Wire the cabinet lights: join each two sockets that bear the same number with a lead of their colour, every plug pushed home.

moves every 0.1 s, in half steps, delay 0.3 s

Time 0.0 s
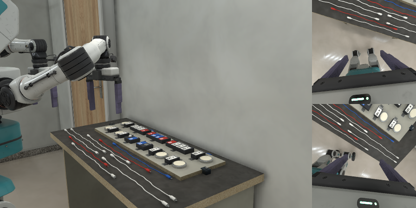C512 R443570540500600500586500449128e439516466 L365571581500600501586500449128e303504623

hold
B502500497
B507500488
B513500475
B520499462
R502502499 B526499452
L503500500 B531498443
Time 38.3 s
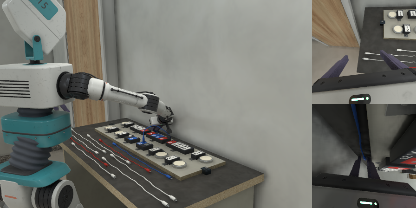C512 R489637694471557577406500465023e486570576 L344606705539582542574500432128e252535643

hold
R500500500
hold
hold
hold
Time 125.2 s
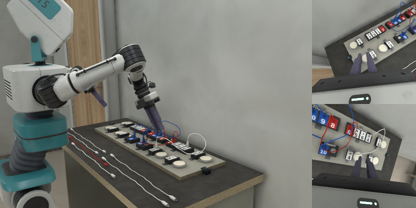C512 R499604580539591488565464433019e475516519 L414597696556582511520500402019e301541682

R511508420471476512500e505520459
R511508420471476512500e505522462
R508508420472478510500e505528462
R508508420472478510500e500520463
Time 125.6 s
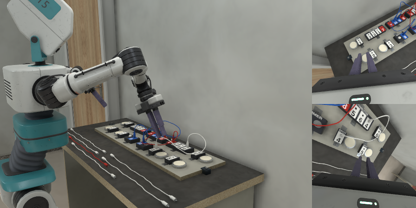C512 R501606562535591476579458456019e476518509 L414598696556582511520500402019e301541682

R510508419472476510500e496508467
R508506420471476512500
R508506420471476512500
R510508419472476510500e495516463
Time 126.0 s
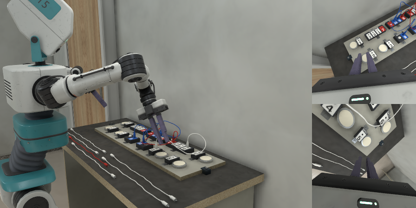C512 R503608545533587463588458480019e476523500 L414598696556582511520500402019e301541682

R508508420472476510500e495526460
R508508420472476510500
R510510421472476510500
R508512420472476510500e488526458
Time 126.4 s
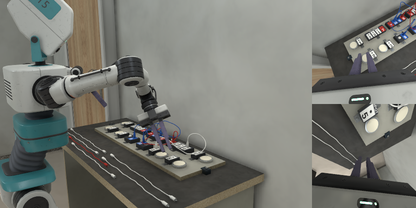C512 R505609527534580451593464505019e475525492 L414597696556582511520500402019e301541682

R510514421472478510500e487534453
R508520423471478512500e486542452
R508528425471476512500e485542458
R506540430472476510500e485544463
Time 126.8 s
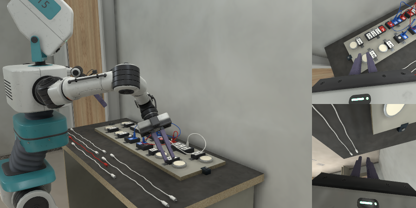C512 R507611512537573443593474526019e473530483 L414598696556582511520500402019e301541682

R506554442472476510500e492544478
R505562459475478511500e503544500
R502550480484486506500e504532507 Le500500500
R500532494e505518509
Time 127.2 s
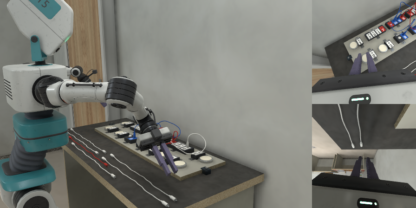C512 R509619493543562434587492549019e470540473 L414597696556582511520500402019e301541682

R498516501e501508502
hold
R500500500
hold
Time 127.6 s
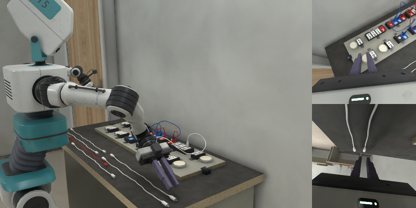C512 R509628489546557432583500556019e470547474 L414597696556582511520500402019e301541682

hold
R499512498
R496524495
R496528495
R499526498
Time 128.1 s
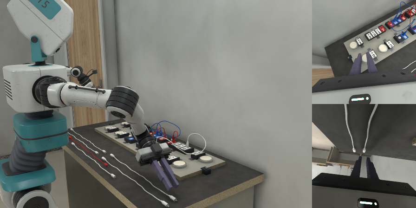C512 R509629489546557432583500556019e470547474 L414597696556582511520500402019e301541682

R500524500
R500524500
R500516500e499512498
Re496512495
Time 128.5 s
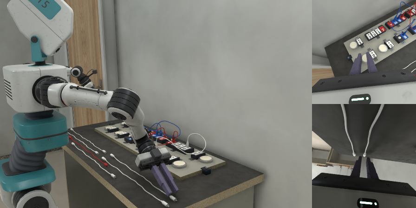C512 R509634489546557432583500556019e471549476 L414597696556582511520500402019e301541682

hold
hold
hold
R500500500500500500481
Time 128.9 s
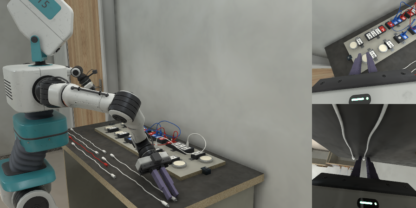C512 R509637489546557432583500556019e471552477 L414597696556582511520500402019e301541682

hold
hold
hold
hold
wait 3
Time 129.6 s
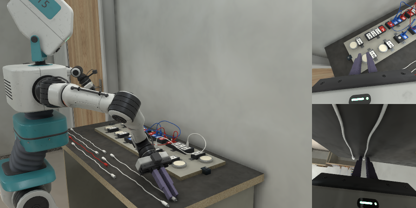C512 R509637489546557432583500556011e471552476 L414597696556582511520500402019e301541682

R500466503504504499500
R500434506512508498500
R503422516520514496500
R505426527525518495500
R509436545529522494500
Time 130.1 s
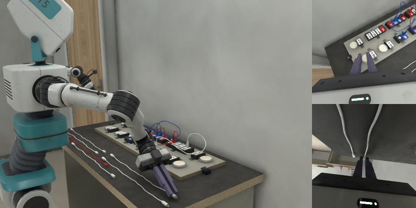C512 R509632489545559433584498555010e470551475 L414598696556582511520500402019e301541682

R511444556529522494500
R511456566529522494500
R511466572529522494500
R512476576532522494500
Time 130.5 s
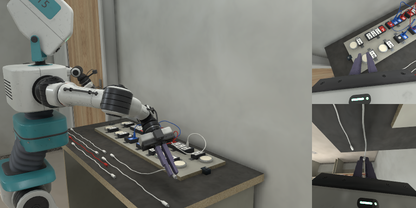C512 R510617497539570440590485540010e466545468 L414597696556582511520500402019e301541682

R513482578532522494500
R513488578530522493500e517486533
R513492581530520493500
R513492581532520494500
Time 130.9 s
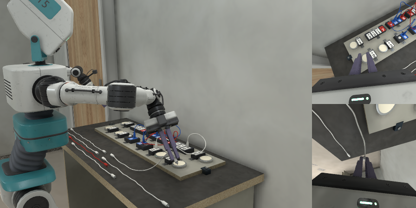C512 R512611511533580450594475523010e470543474 L414597696556582511520500402019e301541682

R512492579532522494500
R512492579532522494500
R513492581530520493500
R512492579529520494500
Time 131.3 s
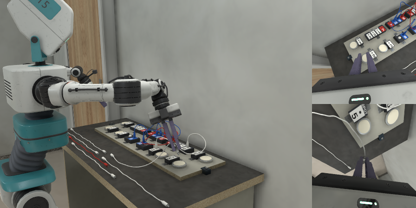C512 R515608528530588464595468501010e473540481 L414597696556582511520500402019e301541682

R513492578530522496500
R512492579532522494500e507496520
R512492579532520491500
R512492579530520493500 L500500500
